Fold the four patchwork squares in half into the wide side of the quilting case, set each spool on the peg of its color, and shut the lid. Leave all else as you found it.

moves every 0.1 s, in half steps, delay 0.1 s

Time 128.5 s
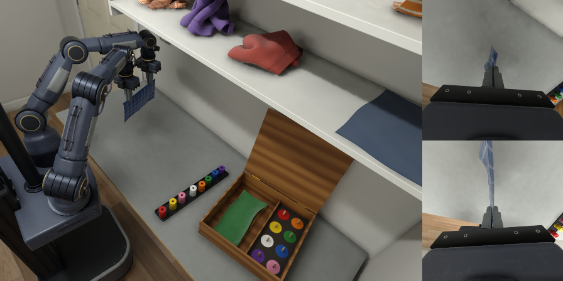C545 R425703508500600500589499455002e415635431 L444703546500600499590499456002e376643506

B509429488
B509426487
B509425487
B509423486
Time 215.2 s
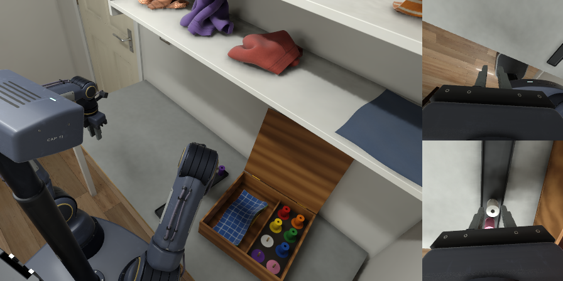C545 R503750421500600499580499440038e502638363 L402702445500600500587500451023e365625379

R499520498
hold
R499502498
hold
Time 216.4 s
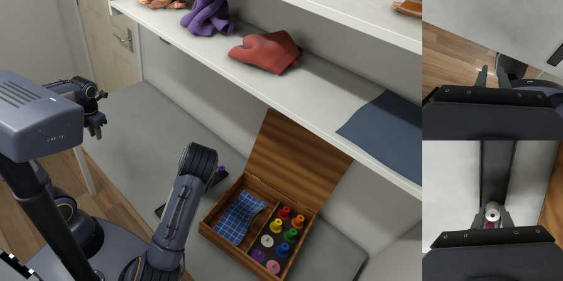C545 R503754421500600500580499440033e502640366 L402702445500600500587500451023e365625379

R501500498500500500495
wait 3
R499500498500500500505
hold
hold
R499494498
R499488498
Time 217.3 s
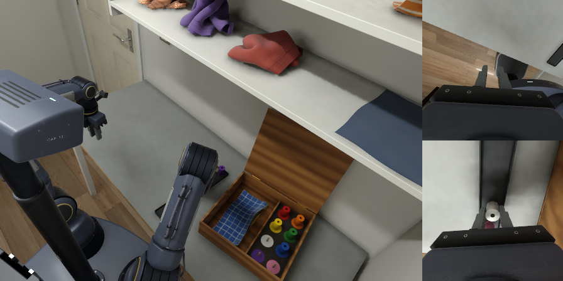C545 R503754421500600499580499440029e502640366 L402702445500600500587500451023e365625379

R499476498
R499464498
R499448498
R501440498
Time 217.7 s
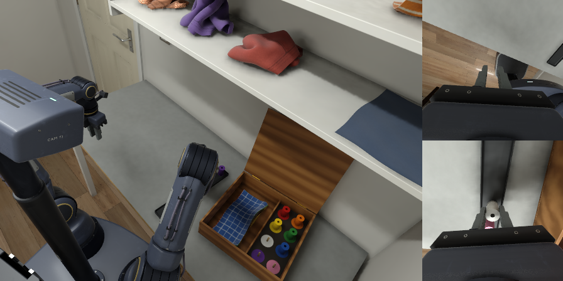C545 R503748421500600499580499440029e502638363 L402702445500600500587500451023e365625379

R508428493
R517420487
R535426471
R555442455
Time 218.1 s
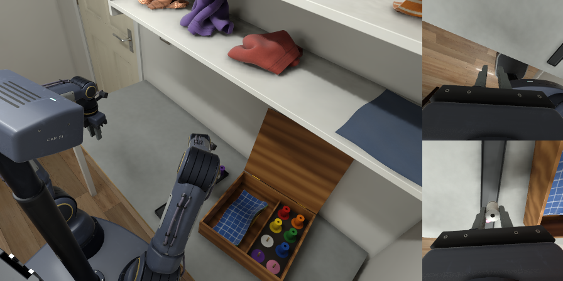C545 R506733419500600500580500440029e502633355 L402702445500600500587500451023e365625379

R572464441
R583482434
R585494433
R585498433
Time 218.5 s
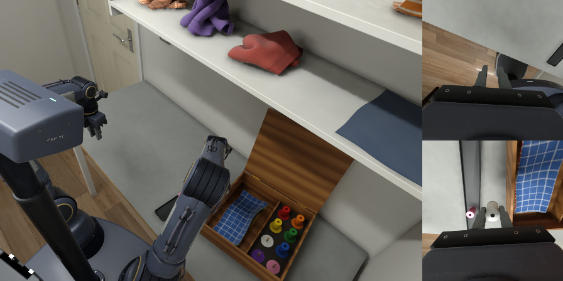C545 R521727408500600500580500440029e507629342 L402702445500600500587500451023e365625379

R585498433
R585498433
R581500435
R583500434
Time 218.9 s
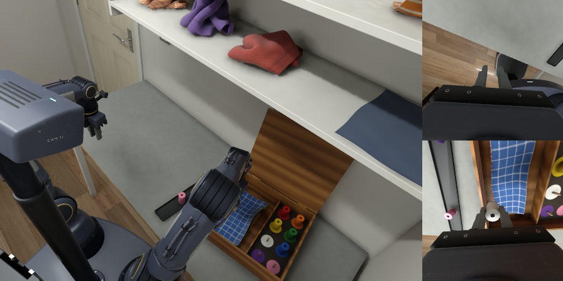C545 R538726394500600500580500440029e511628333 L402702445500600500587500451023e365625379

R585498433
R585498433
R583498434
R583500434
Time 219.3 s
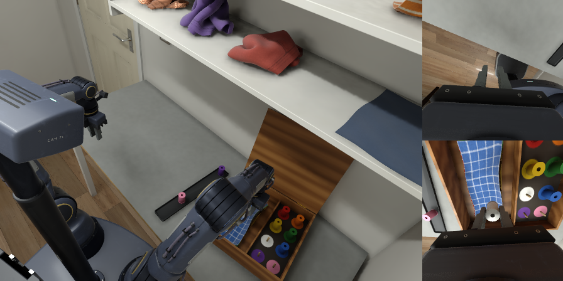C545 R556727381500600500580500440029e515628327 L402702445500600500587500451023e365625379

R576504440
R569510444
R555518455
R545526462
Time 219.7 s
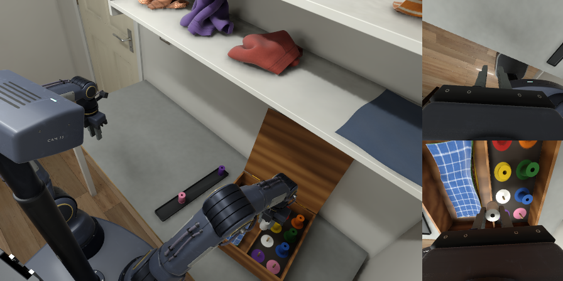C545 R571728369500600499580500440029e519630325 L403702445500600500587500451023e365625379

R529530477
R515532487
R505524494
R499516496
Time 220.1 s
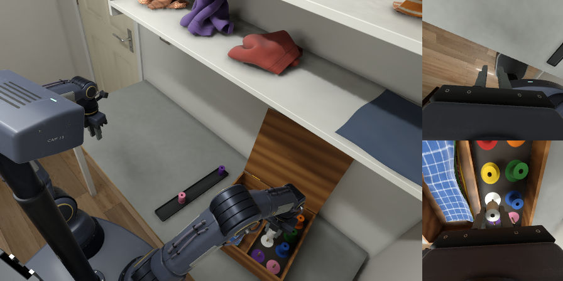C545 R577735365500600499580500440029e523633327 L403702445500600500587500451023e365625379

R498506499
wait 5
R498498501
hold
hold
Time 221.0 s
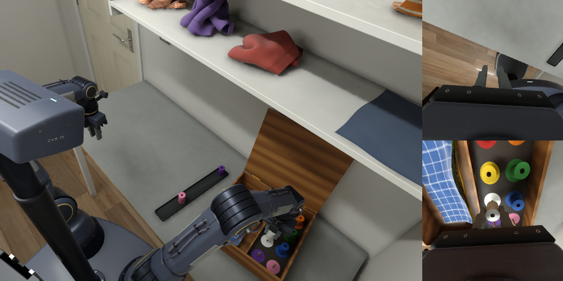C545 R577736365500600499580500440029e524633328 L403702445500600500587500451023e365625379

R498498499
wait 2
R499502498
R499506498
R499510498
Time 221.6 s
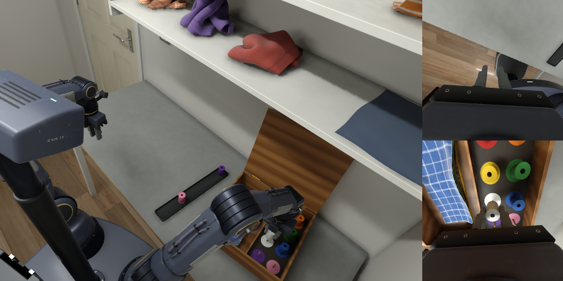C545 R577736365500600499580500440029e524633328 L403702445500600500587500451023e365625379

R499510498
R499510498
R498510499
R498510499
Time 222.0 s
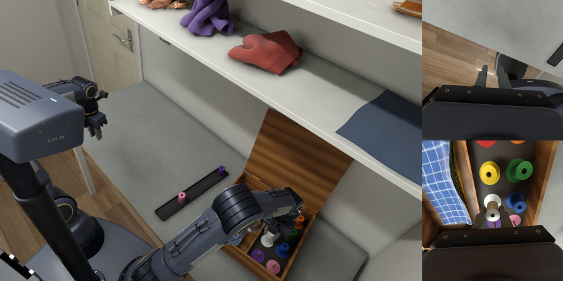C545 R577739365500600499580500440029e525634329 L403702445500600500587500451023e365625379

R499508498
R499508498
R499510498
R498510499
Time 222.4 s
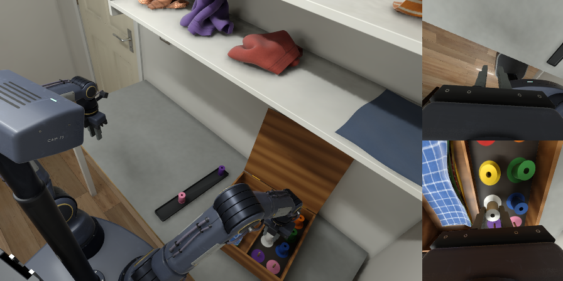C545 R577741365500600499580500440029e525635329 L403702445500600500587500451023e365625379

R499508498
R499508498
R498510499
R498510501
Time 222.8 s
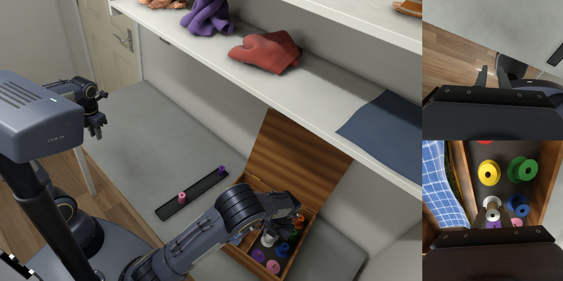C545 R577743365500600499580500440029e526636330 L403702445500600500587500451023e365625379

R498510501
R499510498
R499508498
R499498498
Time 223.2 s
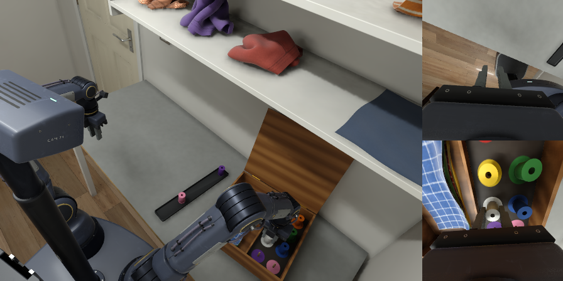C545 R577745365500600500580500440029e527636331 L402702445500600500587500451023e365625379

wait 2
R498498499
hold
R498498499500500500510
R499498498500500500509
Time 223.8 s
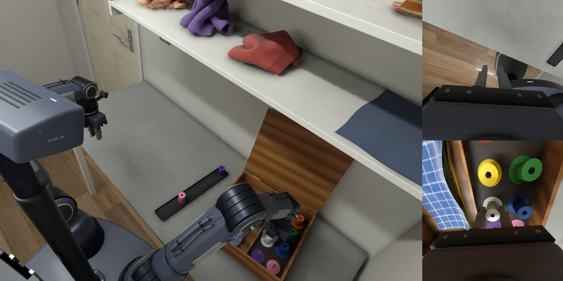C545 R577745365500600499580500440029e527636331 L403702445500600500587500451023e365625379

hold
hold
hold
hold
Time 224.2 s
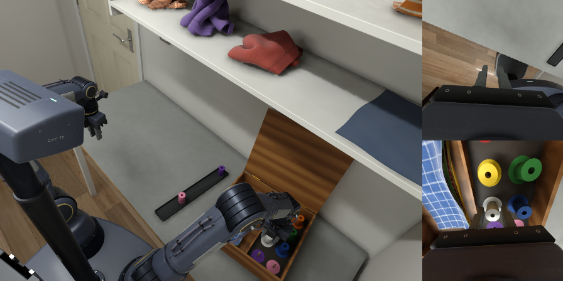C545 R577745365500600499580500440038e527636331 L403702445500600500587500451023e365625379

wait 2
R498494501
R498488501
R499476498
R498466499
R494454502
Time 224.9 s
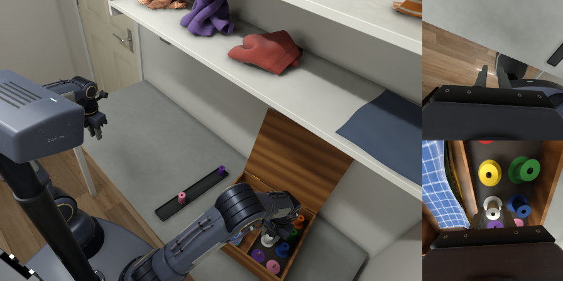C545 R577743365500600499580500440038e526636330 L403702445500600500587500451023e365625379

R485448506
R463454517
R440466530
R423480542
